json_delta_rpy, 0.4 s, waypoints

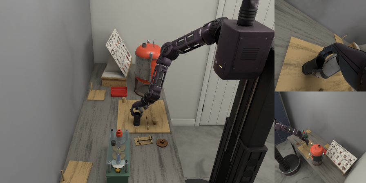R 456 -253 79, 0 0 -100, 85 -53 0, 32, tips 12 16 104, 20 61 105, 5 60 105, -8 33 49, -18 34 44. Base. Camera 552 928 983, -7 -85 -52, -100 6 3

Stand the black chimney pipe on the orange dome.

{"arm": {"position": {"x": 0.0, "y": -0.6, "z": 20.0}, "rotation": {"roll": 0.0, "pitch": -0.2, "yaw": -0.1}, "grip": 0.21, "thumb": {"thumb_x": 1.6, "thumb_y": 14.0, "thumb_z": -2.5}, "index": {"index_x": -1.0, "index_y": -7.1, "index_z": -1.0}, "middle": {"middle_x": 0.0, "middle_y": -6.0, "middle_z": -2.0}, "ring": {"ring_x": -1.0, "ring_y": 1.7, "ring_z": -1.8}, "little": {"little_x": 0.1, "little_y": 0.8, "little_z": -0.9}}, "base": {"forward": 0.1, "left": -0.1, "turn_left": 0.0}}
